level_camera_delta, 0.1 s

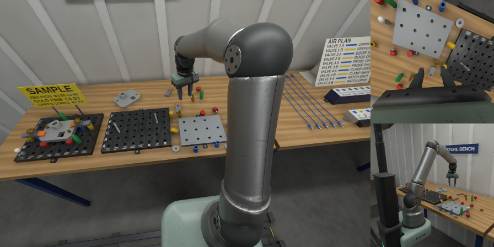R -1 473 555, 0 100 0, -85 0 -52, 42. Base. Camera 666, 0 78 63, 100 0 0

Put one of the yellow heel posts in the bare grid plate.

R450531512500492501500
